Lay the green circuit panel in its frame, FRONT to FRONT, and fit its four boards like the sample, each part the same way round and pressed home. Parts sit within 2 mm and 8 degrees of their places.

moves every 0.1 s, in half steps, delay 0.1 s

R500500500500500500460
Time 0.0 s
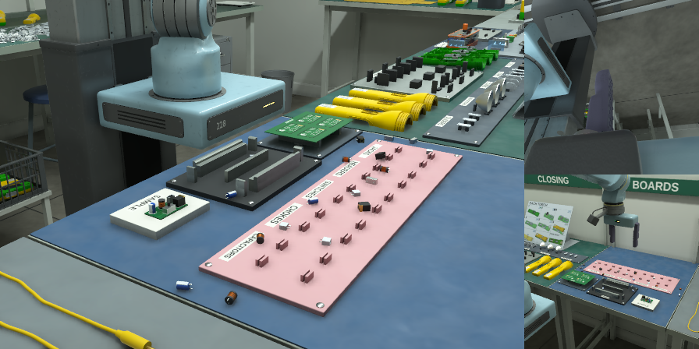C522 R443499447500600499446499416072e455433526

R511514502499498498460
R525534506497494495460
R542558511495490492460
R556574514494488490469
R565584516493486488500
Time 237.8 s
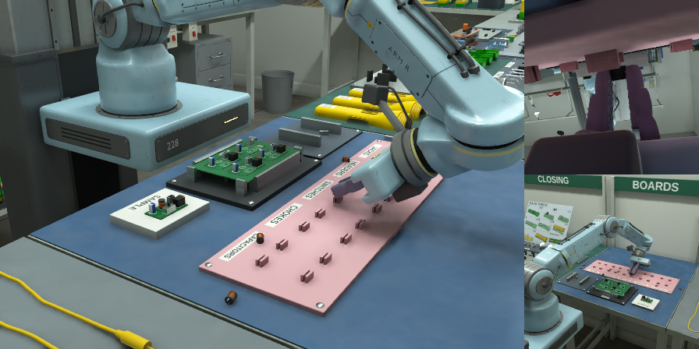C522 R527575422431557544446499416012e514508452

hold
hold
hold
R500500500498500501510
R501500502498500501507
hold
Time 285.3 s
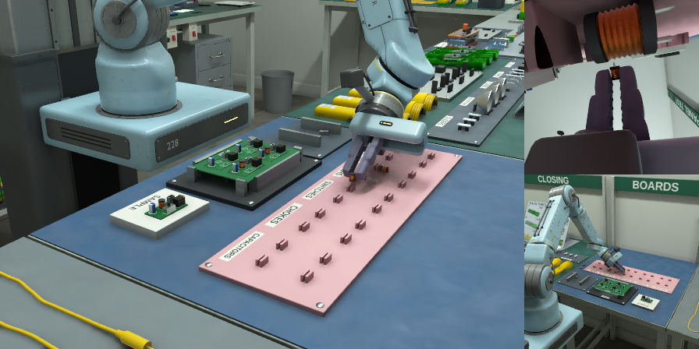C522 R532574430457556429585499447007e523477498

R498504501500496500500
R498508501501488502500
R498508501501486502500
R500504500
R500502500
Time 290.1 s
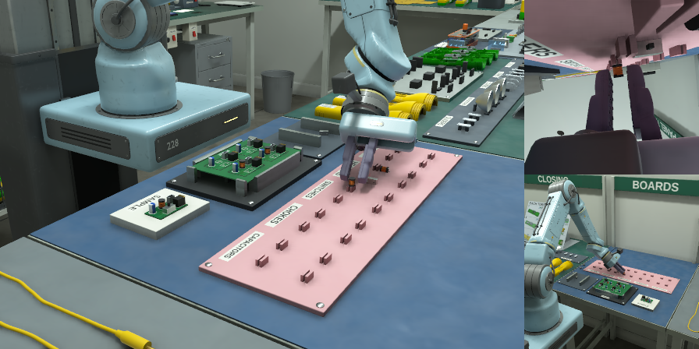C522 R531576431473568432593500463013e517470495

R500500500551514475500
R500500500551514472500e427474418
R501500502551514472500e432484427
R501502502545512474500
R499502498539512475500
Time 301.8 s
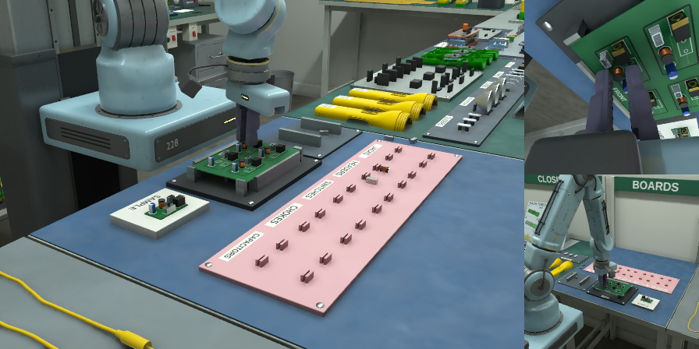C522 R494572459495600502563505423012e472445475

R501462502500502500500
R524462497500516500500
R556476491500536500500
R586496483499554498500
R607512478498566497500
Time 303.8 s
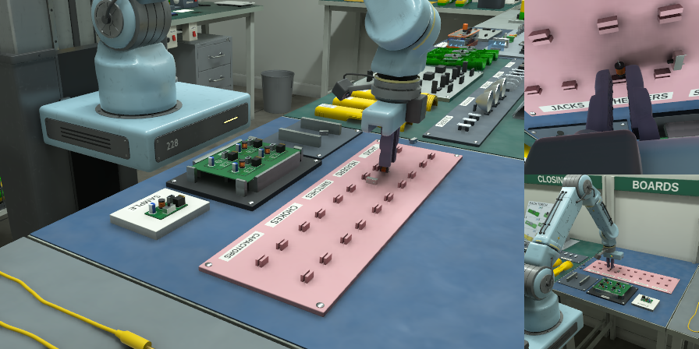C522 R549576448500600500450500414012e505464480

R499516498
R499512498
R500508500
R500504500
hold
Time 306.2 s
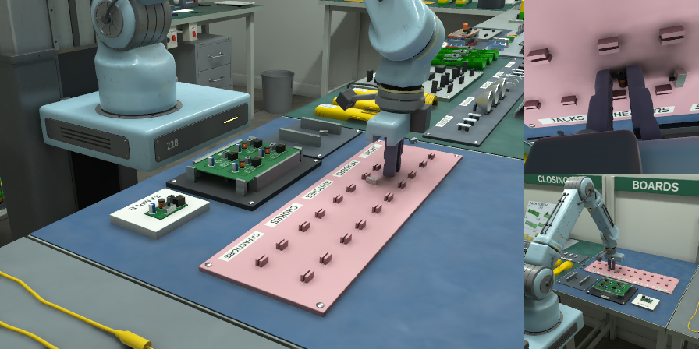C522 R550579447501600500450500414013e507466478

R497496499494500490500
R497494499487500480500
R496494500482500469500
R496496500478500462500
R494496502477500460500
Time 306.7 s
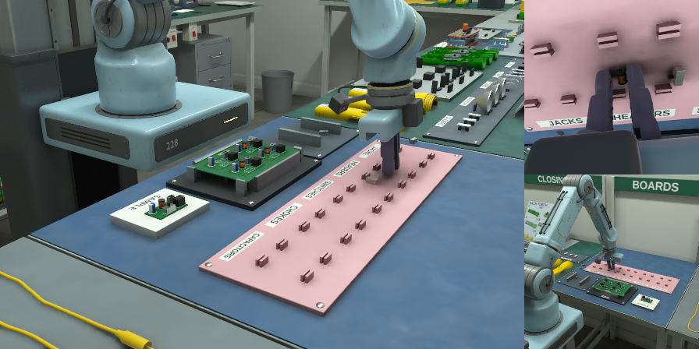C522 R550579447515598492450500413013e503462478

R496496500474500459500
R497496499478500465500
R498496501485500472500
R500498500490500480500
hold
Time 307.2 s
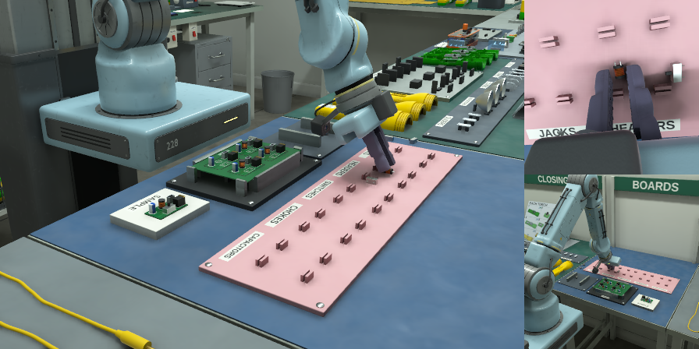C522 R549578447546585474450500414013e495459473

hold
hold
R499504498
R499506498
hold
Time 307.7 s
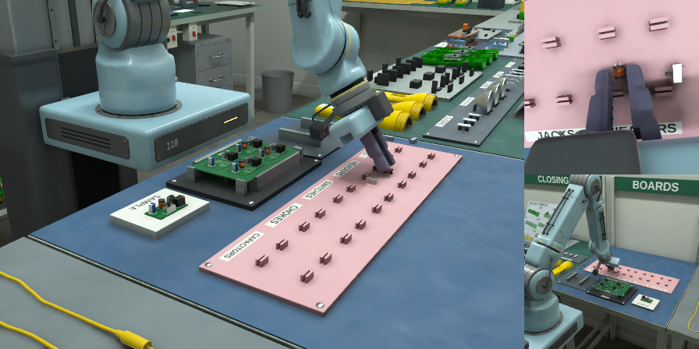C522 R549578447549582472450501414013e495460471

R500502500498500501500
R500502500498500501487
hold
hold
hold
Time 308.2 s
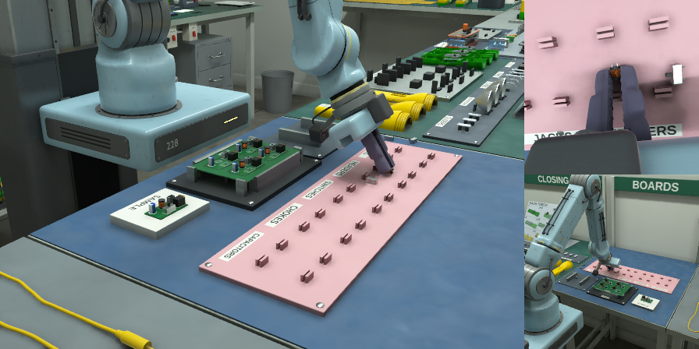C522 R549578447549582471450500414008e496460472

hold
hold
hold
hold
R500486500
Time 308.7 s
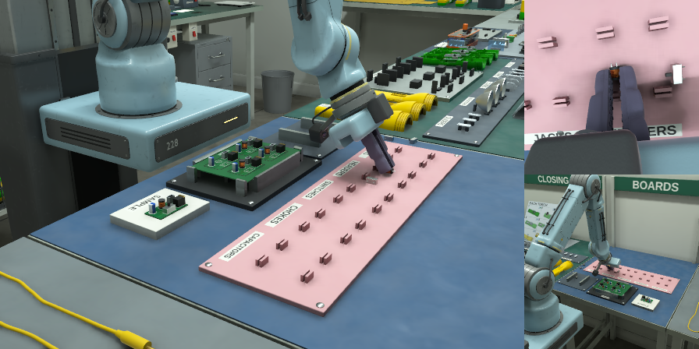C522 R549578447549582471450500414007e496460472

R499472498502500503500
R493468493509504514500
R490474488517508527500
R486482485521508534500
R485488484524508537500
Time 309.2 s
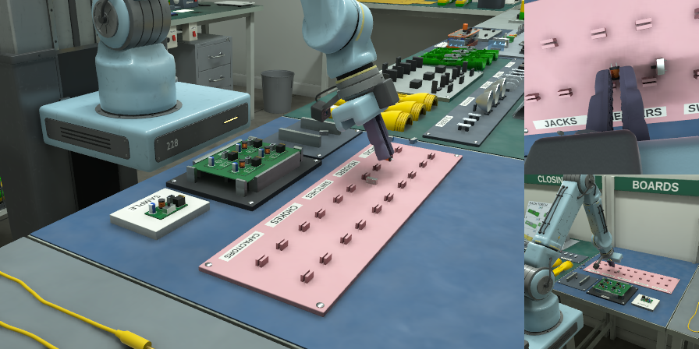C522 R547572445536590477447500415007e494456477

R485494484525510539500
R485496484528512541500
R482498483528512541500
R481498481530510540500
R480500484533510541500
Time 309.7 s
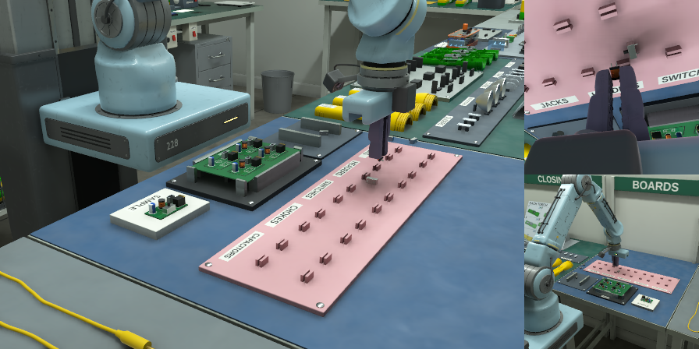C522 R543571440500600499439499421007e501460480

R479502482533512541500
R482500483535512540500
R482500483536512539500
R482502483535512537500
R481502486534510535500
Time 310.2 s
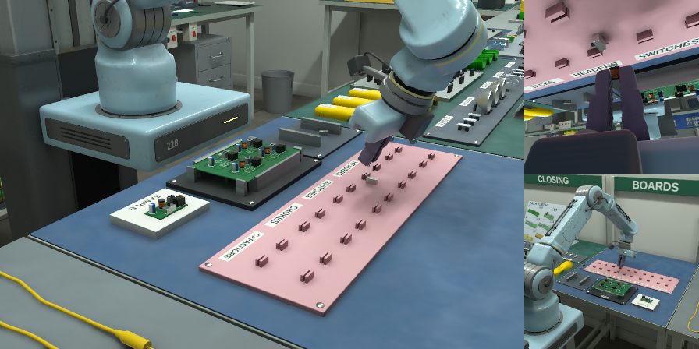C522 R538571435466589530432498427007e509475469

R483502485536510534500
R483504485534510531500
R484506486533508529500e497584447
R486512490527508523500e493574452
R491520494519506514500
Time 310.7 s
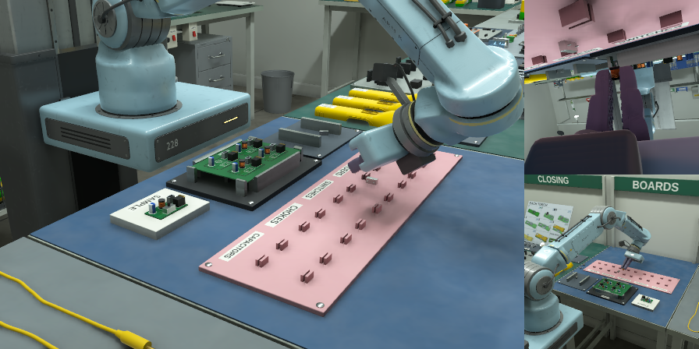C522 R534571431447563556427498432007e512497455

R496518498510504508500
hold
hold
hold
R500502500
R500506500502498499500
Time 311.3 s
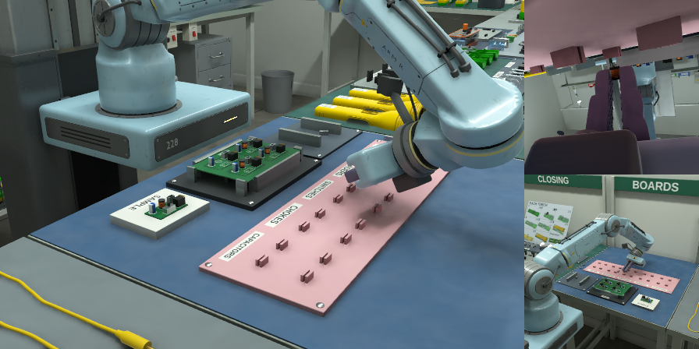C522 R533574430445557561425498434007e512506451

R499506498
R498504501
R498504501
R500506500
hold
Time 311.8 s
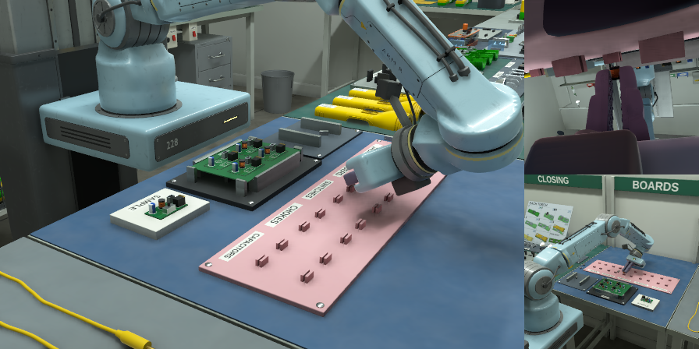C522 R532575430445557561425499433007e512506450

R500500500
hold
hold
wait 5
R502500499500502500500
hold
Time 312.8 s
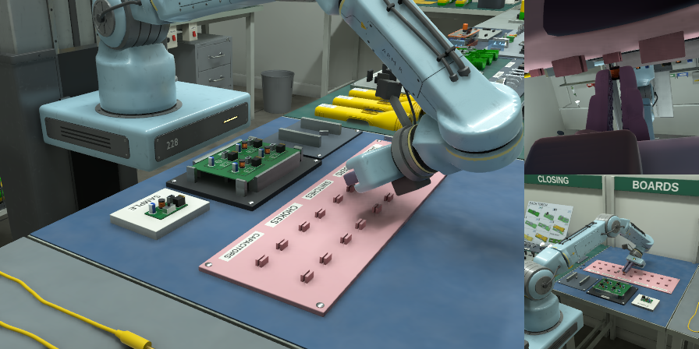C522 R532575430445557561425499433007e512506450

R502502499
R500504500
R500506500
R500504500
hold
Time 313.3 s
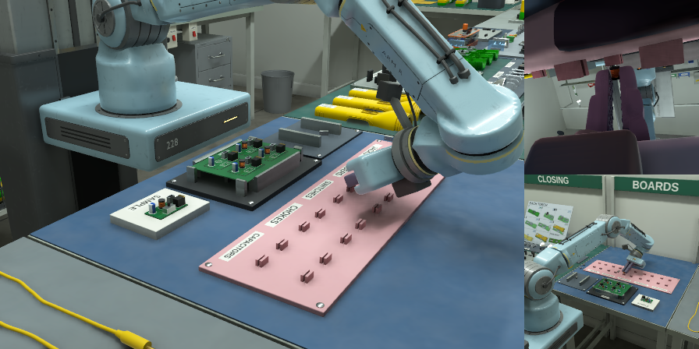C522 R533576430445557562425499434007e512507450

hold
R501500502498500501510
R501500502498500501506
R501500502
hold
hold
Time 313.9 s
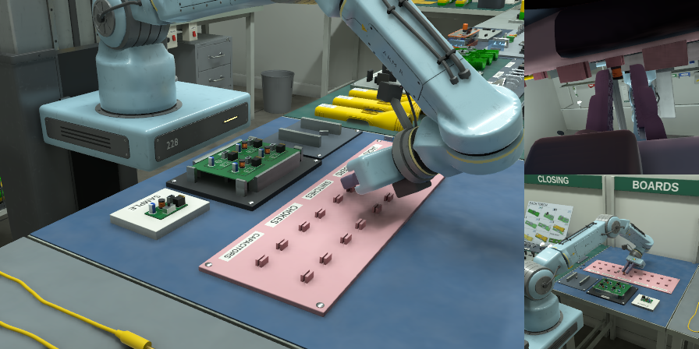C522 R533576431445557561425498434013e512507450

hold
hold
R500494500492500491500
R500488500481500481500
R501484502471502473500e498412542
R503486501467502471500e505410561
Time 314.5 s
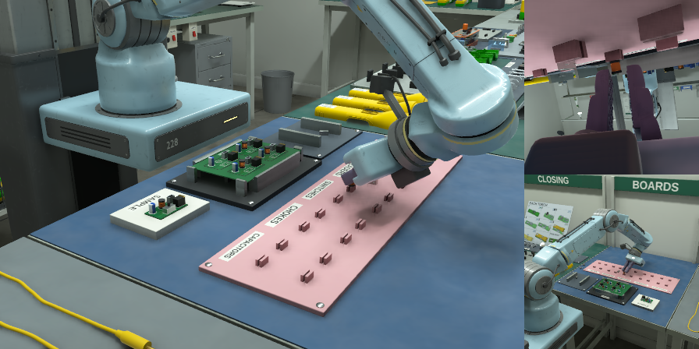C522 R533575431451567556425499434013e511500452

R500488500466490469500e507414567
R496492498472460470500e502428560
R498498497478434473500
R499502498484422475500
R497502499487418475500
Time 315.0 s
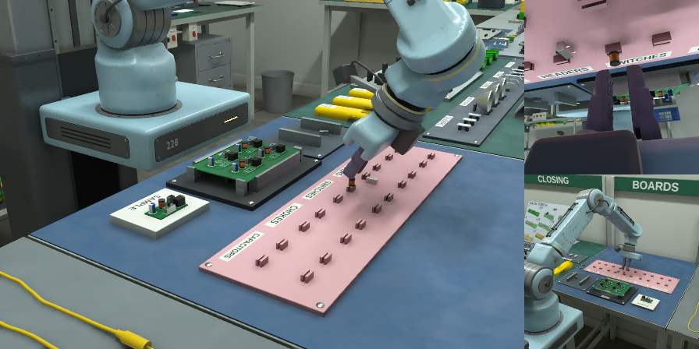C522 R533573431461589523450501413013e511480468

R496502500491416475500
R497502499496418474500
R496502498500418474500
R497502499505418473500
R497502499508418476500
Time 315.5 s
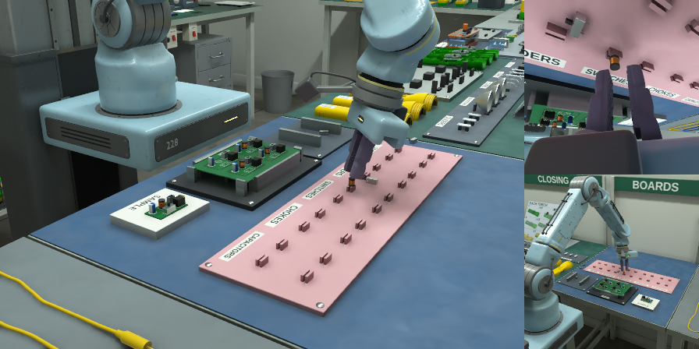C522 R532573431478597494526500403013e503466473

R497502499512420478500
R497502499514428481500
R497504499514440484500
R497512499510456489500
R497514499506472494500
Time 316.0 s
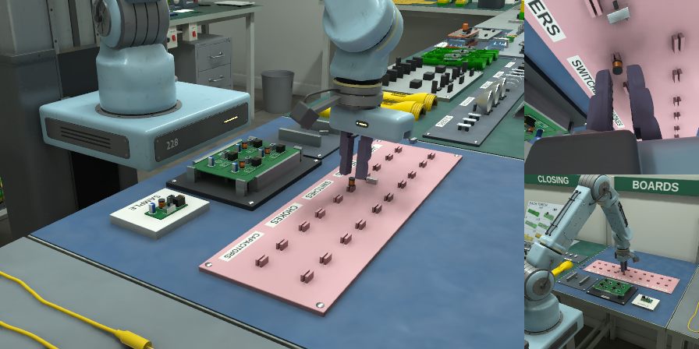C522 R531574430499600497580499439013e489461463

R500510500503488498500
hold
hold
hold
R502504499500502500500
R502506499500504500500
